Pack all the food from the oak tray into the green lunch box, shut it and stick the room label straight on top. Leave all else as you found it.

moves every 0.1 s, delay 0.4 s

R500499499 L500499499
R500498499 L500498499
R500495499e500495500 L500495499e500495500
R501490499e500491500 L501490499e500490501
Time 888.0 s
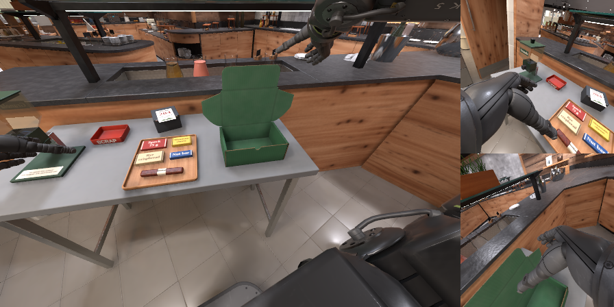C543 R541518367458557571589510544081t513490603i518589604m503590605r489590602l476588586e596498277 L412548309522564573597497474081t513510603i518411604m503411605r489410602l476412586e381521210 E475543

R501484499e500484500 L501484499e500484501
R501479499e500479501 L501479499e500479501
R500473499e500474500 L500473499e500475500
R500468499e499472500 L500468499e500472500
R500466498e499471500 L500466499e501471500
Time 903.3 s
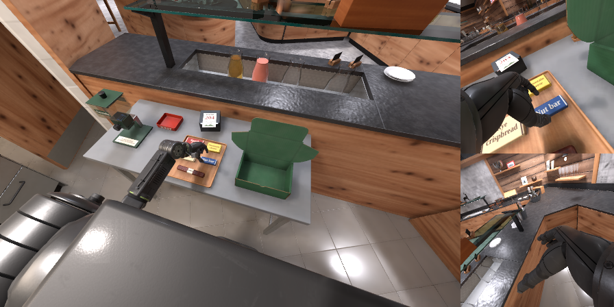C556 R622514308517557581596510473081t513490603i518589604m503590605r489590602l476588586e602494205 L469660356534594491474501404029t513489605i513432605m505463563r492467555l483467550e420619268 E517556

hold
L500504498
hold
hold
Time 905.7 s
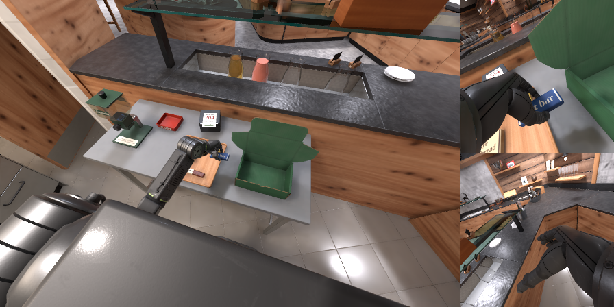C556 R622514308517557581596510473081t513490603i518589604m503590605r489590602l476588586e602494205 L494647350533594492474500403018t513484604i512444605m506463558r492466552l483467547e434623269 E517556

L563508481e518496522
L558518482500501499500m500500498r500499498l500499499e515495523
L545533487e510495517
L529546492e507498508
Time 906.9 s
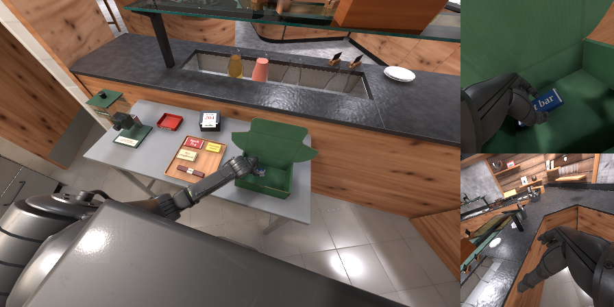C556 R622515308517557581596510473081t513490603i518589604m503590605r489590602l476588586e602494204 L532668340533594491473500404018t513484604i513444605m506462552r491465547l482465543e447622280 E517556

Lt501492499i501509498
Lt501490498i501510497
L499501500t500492499i501508498
Lt500497500i500503500
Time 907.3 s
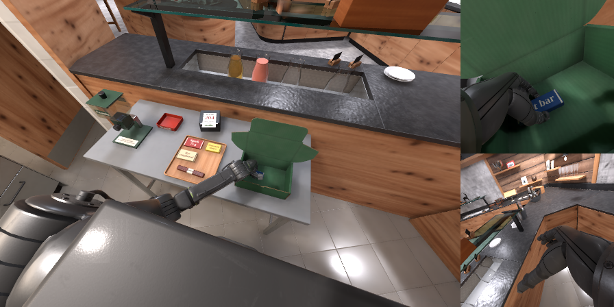C556 R622515308517557581596510473081t513490603i518589604m503590605r489590602l476588586e602494205 L532672340533594491473501404018t513484604i512444605m506462552r491464547l482465543e447622280 E517556

L499500500t500501500i500499500
Lt500501500i500498500
Lt500502500i500497500
L499499500t500502500i500497500
L499495499t500506500i500492500m500501501r500501501l500500501
L499477499t499512500i500484500m500501504r500502503l500501503
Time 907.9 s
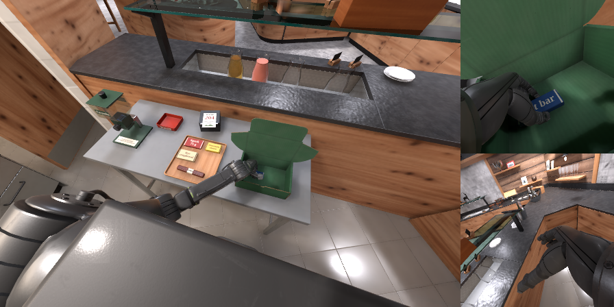C556 R622515308517557581596510473081t513490603i518589604m503590605r489590602l476588586e602494205 L532672340533594491473501404021t513486605i512443605m506462553r491464547l482465543e448622280 E517556

L498456498t499515500i500482500m500500505r500501505
L496439497t499510500m500500505r500501505l501502504
L491435497t500503500m500500505l500500503
L475445497r500501502e475494508
L457460498m500501503r500500502l500500501e461492504
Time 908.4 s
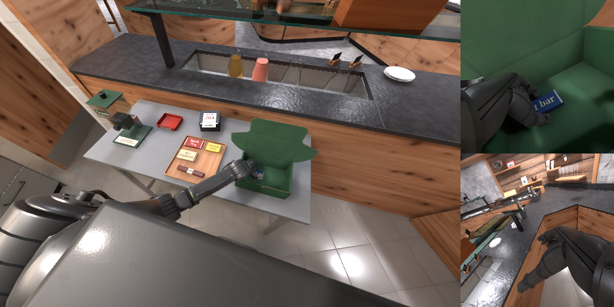C556 R622515308517557581596510473081t513490603i518589604m503590605r489590602l476588586e602494204 L532668340533594491473500404034t513493605i512432606m506463555r491466549l482466545e447622280 E517556

L442478501l500500501e448490499
L434492506e443487496
L433502514500500499500r500500501e444483496
L434508522l501500501e448480499
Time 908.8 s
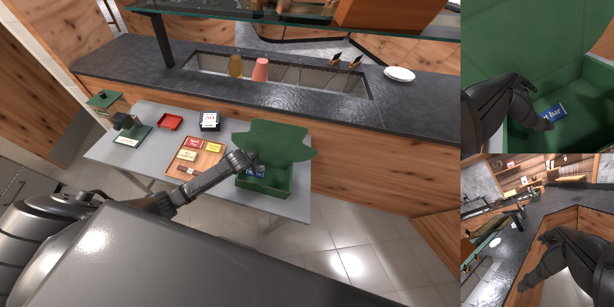C556 R622515308516557581596510473081t513490603i518589604m503590605r489590602l476588586e601494205 L528650339533594492473501404044t513499605i512422605m506463561r491467554l481466548e440621282 E517556

L438512530e456478503
L441515536500499500500e464478507
L446517541l500501500
L449518545
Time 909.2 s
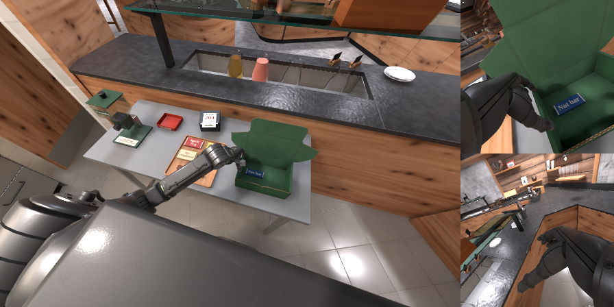C556 R622514308516557581596510473081t513490603i518589604m503590605r489590602l476588586e602494205 L509647342534594491473501404044t513499605i512422605m506464562r491466555l481466549e423616281 E517556

L454520549500499500500
L458521552
L461522555
L465521553501498499500
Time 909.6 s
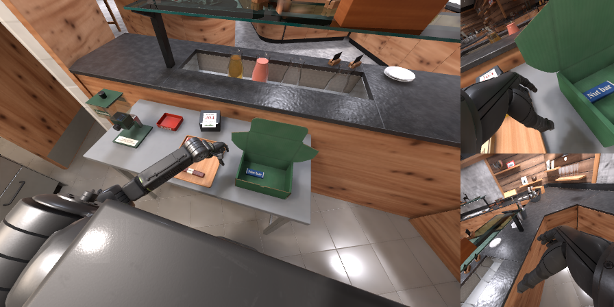C556 R622514308517557581596510473081t513490603i518589604m503590605r489590602l476588586e602494205 L493651351534594491473501404044t513499605i512422605m506464562r492466555l482467550e414611283 E517556

L475515539
hold
hold
L498500501
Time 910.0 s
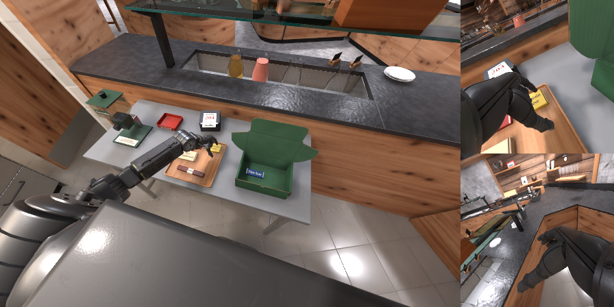C556 R622514308517557581596510473081t513490603i518589604m503590605r489590602l476588586e602494204 L477659370534593491474500404044t513499605i512422605m506464562r492466555l482467550e414605292 E517556

hold
hold
L508508501500501500500
L515516501
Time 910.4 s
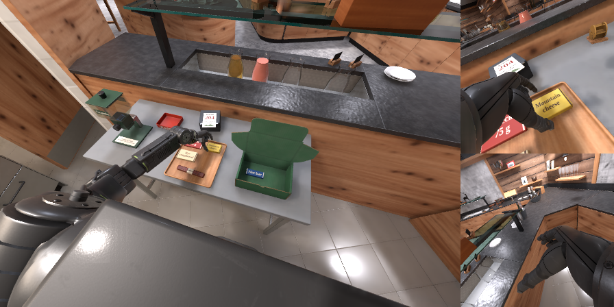C556 R622514308517557581596510473081t513490603i518589604m503590605r489590602l476588586e602494204 L473662377535593492475501403044t513499605i512422605m506464562r492466555l482467550e415604294 E517556

L515520501
L509519499
L503514496
L499509493
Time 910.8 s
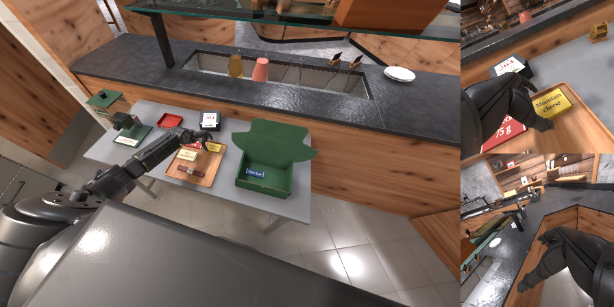C556 R622514308517557581596510473081t513490603i518589604m503590605r489590602l476588586e602494204 L473663378535593492475501403044t513499605i512422605m506464562r492466555l482467550e417605295 E517556

L498507492
L499506494
hold
hold
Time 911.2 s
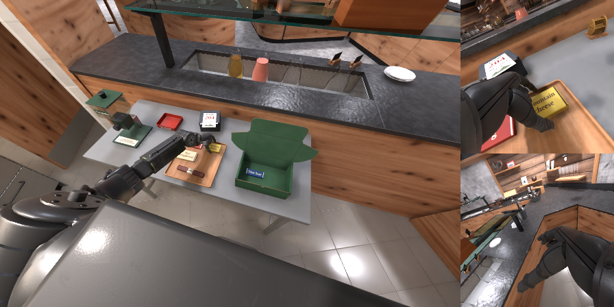C556 R622515308517557581596510473081t513490603i518589604m503590605r489590602l476588586e602494204 L476669377535593492474501403044t513499605i512422605m506464562r492466555l482467550e420607295 E517556

hold
hold
hold
hold
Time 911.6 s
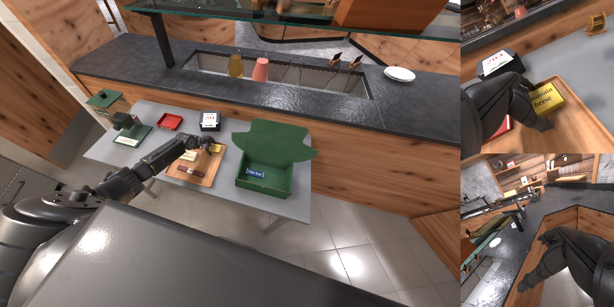C556 R622514308517557581596510473081t513490603i518589604m503590605r489590602l476588586e602494204 L476671376535593492474501403044t513499605i512422605m506464562r492466555l482467550e421608295 E517556

L499500499t500497500i500504500
L499501499
Li500504500
Lt499496500i500504500
Lt499496500i500504500
Li500504500
Lt499496500i500505500
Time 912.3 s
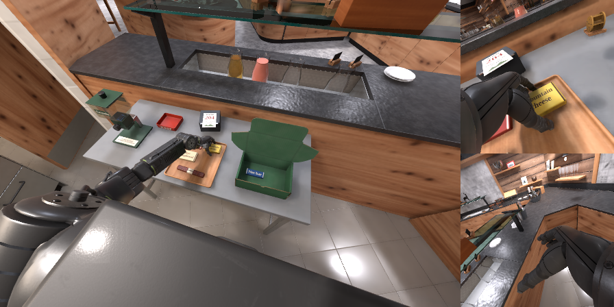C556 R622514308517557581596510473081t513490603i518589604m503590605r489590602l476588586e602494204 L476671376535593491474501403042t513499605i512425605m506464562r492466555l482467550e420608295 E517556

L501498499t499495500
L503482497i500505500
L506464493t499495500i500505500
L513453481t500499500i500501500
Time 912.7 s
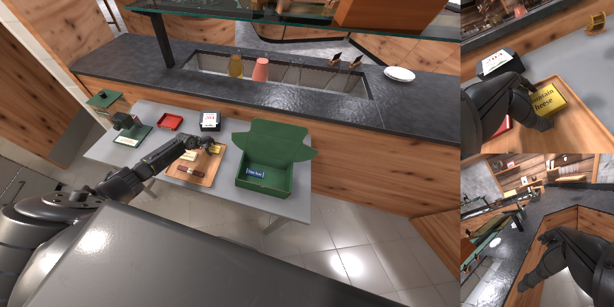C556 R622514308517557581596510473081t513490603i518589604m503590605r489590602l476588586e602494205 L476671376535593491474501403039t513498604i512428605m506464562r492466555l482467550e420607295 E517556

L520452467t501495500i501506499r500500499
L527459454t501489500i501510499m500500498r500500498l501499498
L532465447500501500500t500498500i500502500m499500500r500499500l500500501
L537470444t500496500i500503501r500500501l500500501
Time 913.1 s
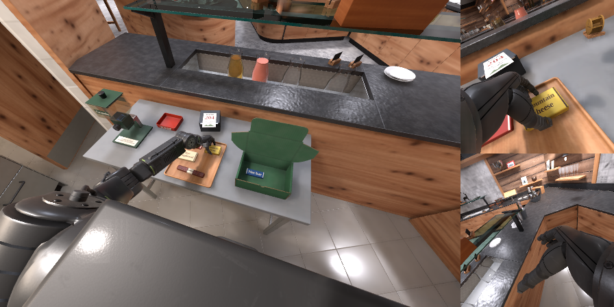C556 R622514308517557581596510473081t513490603i518589604m503590605r489590602l476588586e602494204 L477665375535593492474501403032t512493604i512434605m506464562r492466555l482467550e417606293 E517556

L541474444t499496500i499503501m500500501
L548477448499501500500t500495500
L554481453t500495500i500507500
L560485460t500495500i501507500
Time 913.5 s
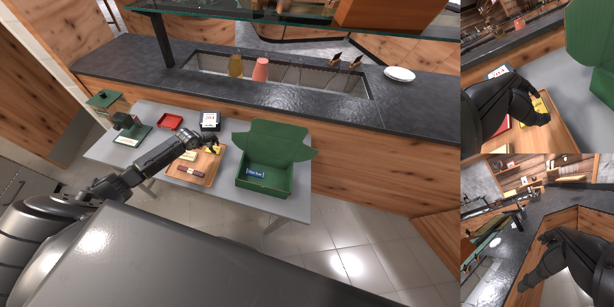C556 R622514308517557581596510473081t513490603i518589604m503590605r489590602l476588586e602494204 L486652361535594492474501403023t513487605i513440605m505464561r492466555l482467549e413608287 E517556

L564489467500501500500t500495500i501507500e547520501
L568493474t500495500i501507500
L570497480500501499500t500495500i501507500
L572499483500501499500t500495500i501507499
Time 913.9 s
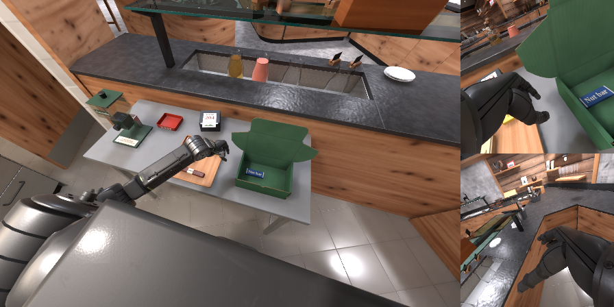C556 R622514308517557581596510473081t513490603i518589604m503590605r489590602l476588586e602494205 L501645346534594491473501404016t513482605i513445606m505464562r492467556l482467550e420614283 E517556

L572501485t500495500i501506499e563507507
L572503486500501500500t500495500i500504499e558499514
L568509487t500494500e554495513
L555524491501501500500t500494500e544496506
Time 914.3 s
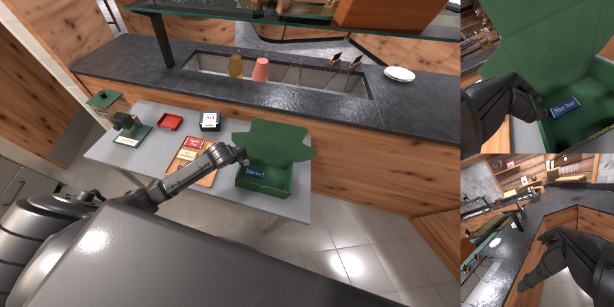C556 R622515308517557581596510473081t513490603i518589604m503590605r489590602l476588586e602494205 L522644338534594491473500404006t513477605i514453606m505464562r492467556l482467550e438620284 E517556

L539541494t500494500e532499497
L522554497t500494500
L509560499t500497499i500502499
L502556500t500493497i501507497m500500499r500500499l501500499
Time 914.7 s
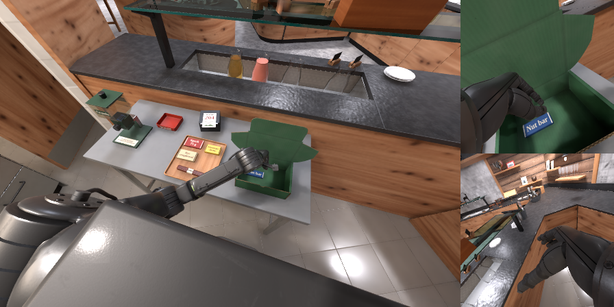C556 R622515308517557581596510473081t513490603i518589604m503590605r489590602l476588586e601494205 L542645334534594490472500404000t513472605i514458605m505464562r492467556l482467550e452620287 E517556

L498547500t500494498i501507498m500500497r500500497l501500498
L497531500i501505498
L497517500m500500497l500500498
Lr500499498l500500498
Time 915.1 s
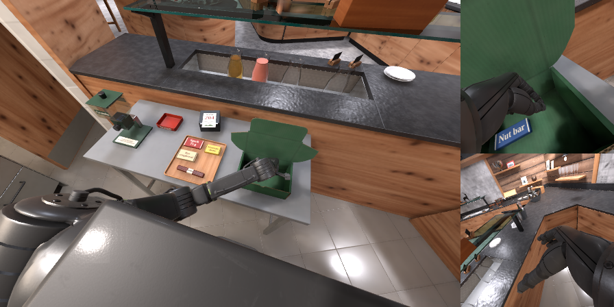C556 R622515308517557581596510473081t513490603i518589604m503590605r489590602l476588586e601494205 L553662333534594491471501404000t513467605i514457605m505464562r492467556l482467550e461620284 E517556

Lm500499498
Lt501496498l500499499
Li501505499r500499499
L499497500i501504499
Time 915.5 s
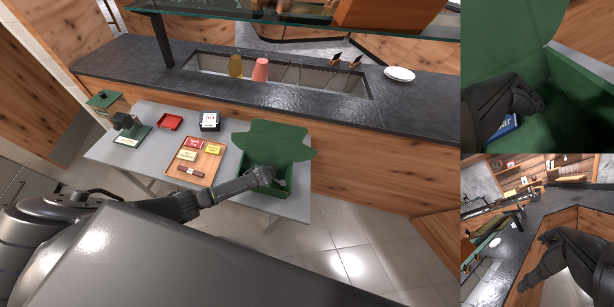C556 R622515308517557581596510473081t513490603i518589604m503590605r489590602l476588586e601494205 L553672333534594491471501404000t512466605i514458605m505464559r492467553l482467548e463620283 E517556

L499479499t499505500i499495501m500501501r500500501
L498457498t499521501i498477502m500501503l500500501e492498507
L497440497t500532500i498465500m500500505r500500503l500500502e490497511
L493434497t500529500i499469499m500500504r500500502
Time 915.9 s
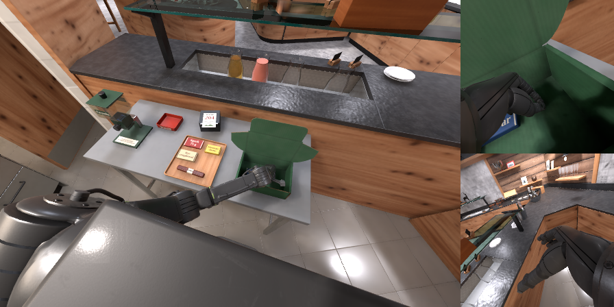C556 R622515308517557581596510473081t513490603i518589604m503590605r489590602l476588586e602494205 L553672333534594491471501404000t513467604i515458605m505463557r492465551l482466546e463620283 E517556

L479439498
L463449499t500507499r500500501l500500501e464493518
L448462500t500501500i500499500e449492517
L438474502499500500500e440491512
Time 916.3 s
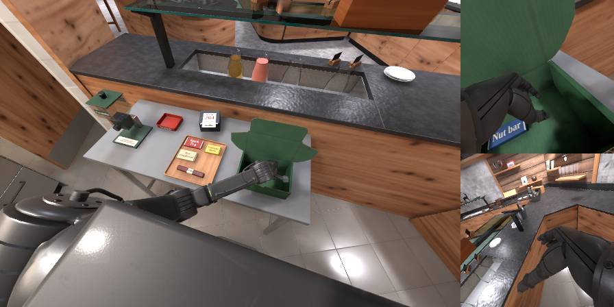C556 R622515308516557581596510473081t513490603i518589604m503590605r489590602l476588586e601494204 L553659333534594491471501404028t512489605i513433607m505463561r492465553l482466548e461620284 E517556

L432485506r500501501e438491504
L431492511499499500500e437488500
L432498517
L433503522l501501501
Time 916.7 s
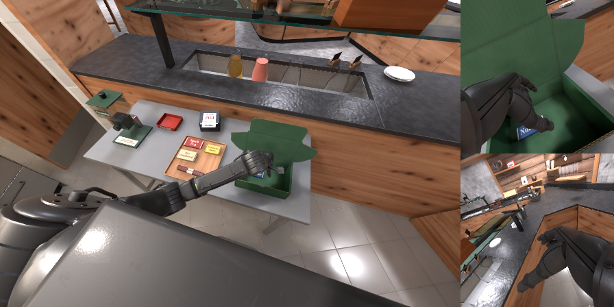C556 R622515308516557581596510473081t513490603i518589604m503590605r489590602l476588586e601494205 L542644333534594491472502404045t512500605i513421605m505464562r492465554l482466549e451619289 E517556

L435507527e449483494
L437511531500499500500e454481494
L440514534
L442517537
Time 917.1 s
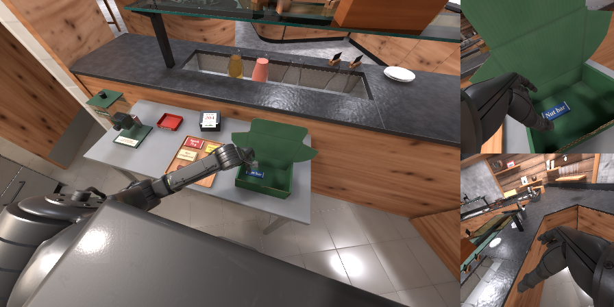C556 R622515308516557581596510473081t513490603i518589604m503590605r489590602l476588586e602494205 L518642338535593491472501404044t512499605i513422606m505464562r492466555l482466549e427614289 E517556

L446521539
L449524542500499500500
L453526545
L456528546501498500500
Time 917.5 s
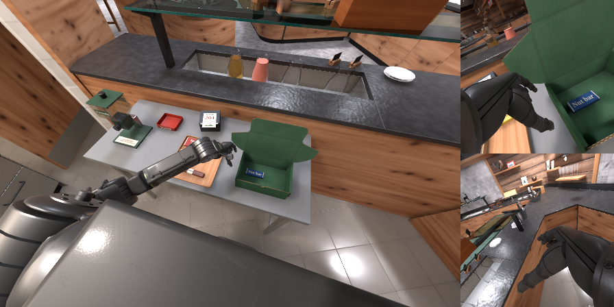C556 R622515308517557581596510473081t513490603i518589604m503590605r489590602l476588586e602494204 L499646348535593491473501404044t512499605i513422606m505464562r492466555l482467550e414608288 E517556

L458529547
L460529545
L471521533
hold
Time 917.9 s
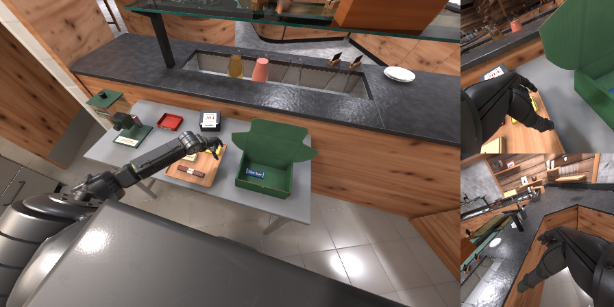C556 R622515308517557581596510473081t513490603i518589604m503590605r489590602l476588586e602494204 L484654362535593491473500404044t512499605i513422606m505464562r492466555l482467550e409603291 E517556

hold
hold
hold
hold
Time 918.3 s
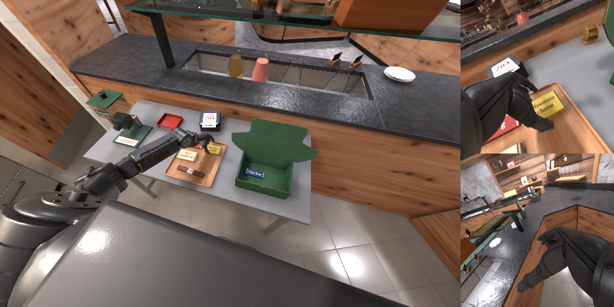C556 R622515308517557581596510473081t513490603i518589604m503590605r489590602l476588586e602494204 L475661373535593491474501403044t512499605i513422606m505464562r492466555l482467550e411601295 E517556

hold
hold
hold
L500500500
hold
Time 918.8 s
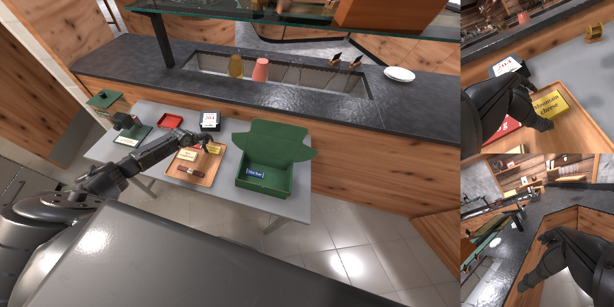C556 R622515308517557581596510473081t513490603i518589604m503590605r489590602l476588586e602494204 L474662374535593492475501403044t512499605i513422606m505464562r492466555l482467550e411601295 E517556

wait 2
L505511500500499500500
L509521501
L509526501
L506522500
L503514499
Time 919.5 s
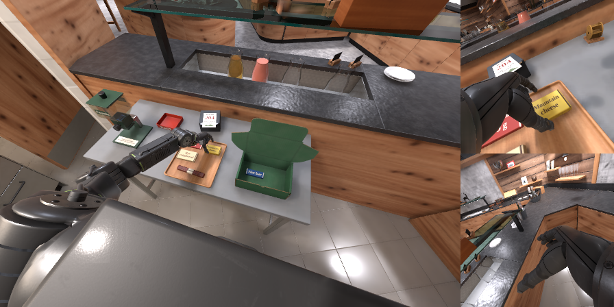C556 R622515308517557581596510473081t513490603i518589604m503590605r489590602l476588586e602494204 L474662374535593492475501403044t512499605i513422606m505464562r492466555l482467550e412601296 E517556

hold
L500503499
hold
hold
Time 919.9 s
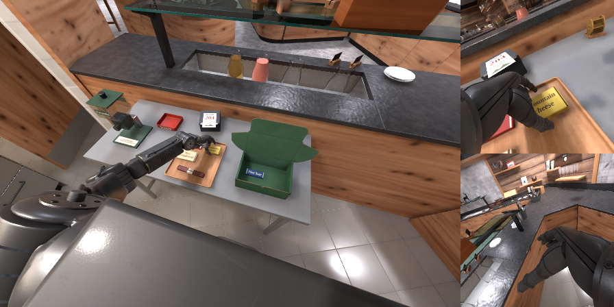C556 R622515308517557581596510473081t513490603i518589604m503590605r489590602l476588586e602494204 L476670375535593492475501403044t512499605i513422606m505464562r492466555l482467550e417604296 E517556

hold
Li500501500
L500501499t500497500i500503500
hold
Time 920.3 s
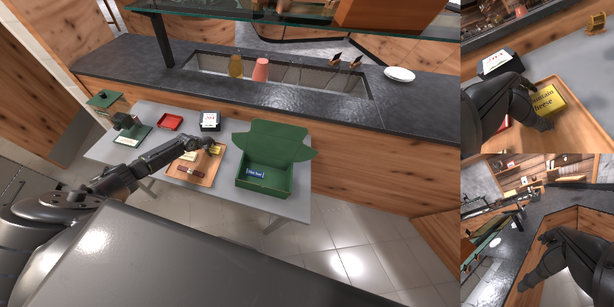C556 R622515308517557581596510473081t513490603i518589604m503590605r489590602l476588586e602494204 L477671375535593492475501403044t513499605i513422606m505464562r492466555l482467550e418605296 E517556

Li500503500
Lt500496500i500503500
Li500503500
Lt500496500i500503500
Lt500495500i500503500
Li500504500
Lt500495500
Lt499495500i500504500
Lt499495500i500504500
Lt499495500i500504500
L499500499t499495500i500504500
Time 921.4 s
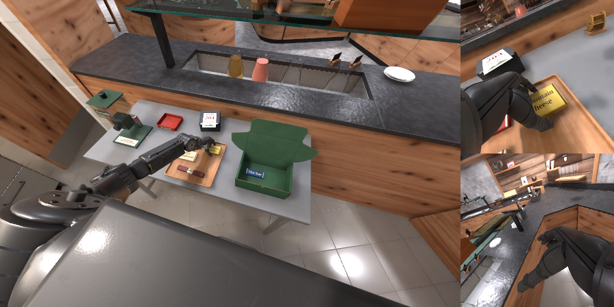C556 R622515308517557581596510473081t513490603i518589604m503590605r489590602l476588586e602494205 L477671375535593492475501403038t513497604i513429606m505464562r492466555l482467550e418605297 E517556

L499499499t499499500i500501500
L499498499t499494500i500505499m500500499
Lt500490500i501510499m500500497r500500498l500500498
Lt500487499i501512498
Lm500500497r500500497
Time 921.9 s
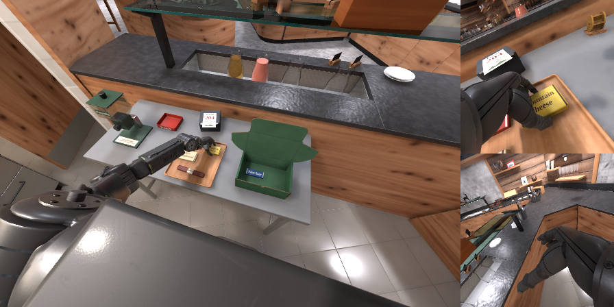C556 R622515308517557581596510473081t513490603i518589604m503590605r489590602l476588586e602494205 L477671375535593492475501403034t513494604i513432606m505464562r492466555l482467550e418605297 E517556

Lt501486499i501513498m500500497l501500498
Lr500500498
Lt501487499m500500497r500500498l501500498
Lr500500498l500500498
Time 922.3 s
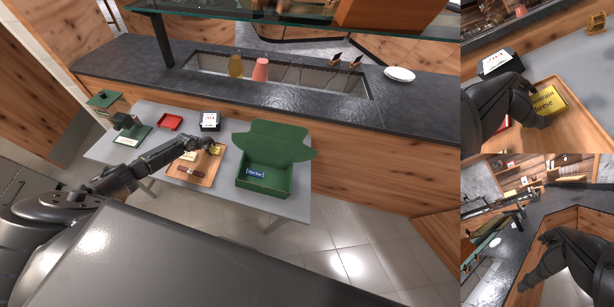C556 R622515308517557581596510473081t513490603i518589604m503590605r489590602l476588586e602494204 L476671375535593492475501403032t513493604i513433605m505464559r492466553l482467548e417605296 E517556

L500496499
L503481497m500500498r500500498l500500498
L506463493
L513453481
L520452468m500499498r500499498l500499499
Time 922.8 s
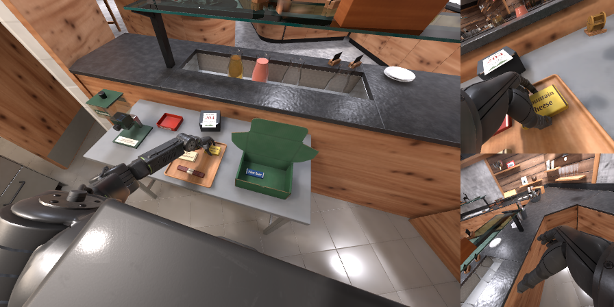C556 R622515308517557581596510473081t513490603i518589604m503590605r489590602l476588586e602494204 L476671375535593492475501403032t513493604i513433605m506463556r492467551l483467546e417605296 E517556

L527459455500501500500
L533465448
L537470445e496508485
L542473445r499499499l500499499
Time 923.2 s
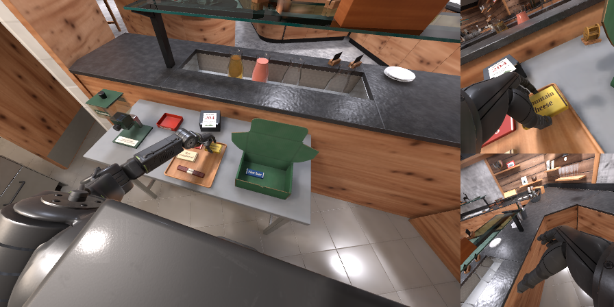C556 R622515308517557581596510473081t513490603i518589604m503590605r489590602l476588586e602494204 L480659370535593492475501403032t513493604i513433605m506463554r492467549l482467544e412603294 E517556

L548477449499501500500
L554481454
L561486461500502499500
L565490468
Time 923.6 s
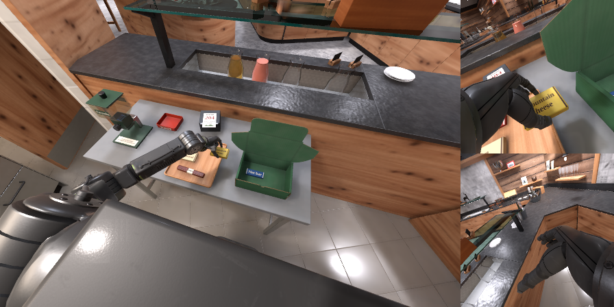C556 R622515308517557581596510473081t513490603i518589604m503590605r489590602l476588586e602494204 L491648354534594492475501403032t513493604i513433605m506462552r492466548l482466543e410605289 E517556

L569494475500502499500
L571497480e562518507
L572499484
L572501487500501500500
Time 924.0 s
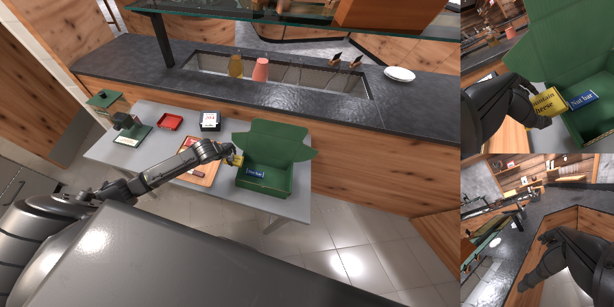C556 R622514308517557581596510473081t513490603i518589604m503590605r489590602l476588586e602494205 L509644341534593492474501404032t513493604i513433605m506462552r491465547l482465543e421612287 E517556

L571505488
L568510489
L554525491500501500500
L539540494e535501494
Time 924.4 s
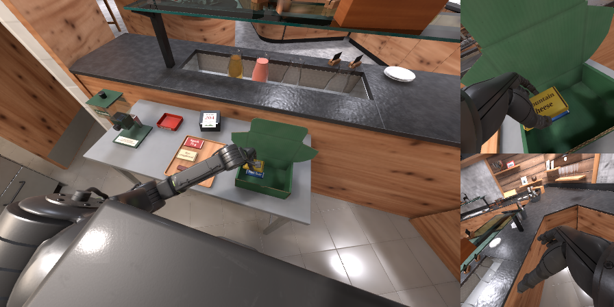C556 R622515308517557581596510473081t513490603i518589604m503590605r489590602l476588586e602494204 L532644336535593491473500404032t513493604i513433605m506462552r491465547l482465543e441618289 E517556

L521554497e521502492
L509559500e513503492
L501556501e509503492
L498547500e507502493
